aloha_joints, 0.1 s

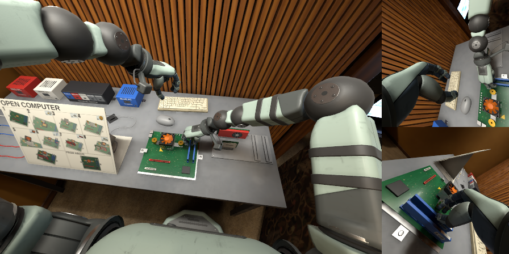R joints 113 7 32 97 -13 -16 -78, 446 53 74, -3 12 -99, 2 99 12, 8, tips 13 28 103, 20 48 105, 5 49 104, -9 36 48. L joints 170 23 23 118 11 -23 -35, 464 120 342, 4 0 -100, -78 63 -4, 32, tips 13 -17 104, 20 -62 105, 5 -62 105, -8 -34 55. Torso joints 727. Base. Head 7 54. Camera 126 9 650, 58 7 -81, 12 -99 0
[2.968, 0.410, 0.395, 2.060, 0.187, -0.402, -0.611, 0.40, 0.013, -0.017, 0.104, 0.020, -0.062, 0.105, 0.005, -0.062, 0.105, -0.008, -0.034, 0.055, 1.980, 0.118, 0.553, 1.689, -0.225, -0.271, -1.363, 0.10, 0.013, 0.028, 0.103, 0.020, 0.048, 0.105, 0.005, 0.049, 0.104, -0.009, 0.036, 0.048, 0.727, 0.000, 0.000, 0.000, 0.121, 0.949]

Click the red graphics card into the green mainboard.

[2.964, 0.410, 0.394, 2.062, 0.186, -0.398, -0.612, 0.40, 0.013, -0.017, 0.104, 0.020, -0.062, 0.105, 0.004, -0.062, 0.105, -0.008, -0.034, 0.055, 1.974, 0.129, 0.570, 1.686, -0.203, -0.278, -1.373, 0.15, 0.013, 0.027, 0.104, 0.020, 0.052, 0.105, 0.005, 0.051, 0.105, -0.009, 0.035, 0.051, 0.728, 0.000, 0.000, 0.000, 0.121, 0.949]
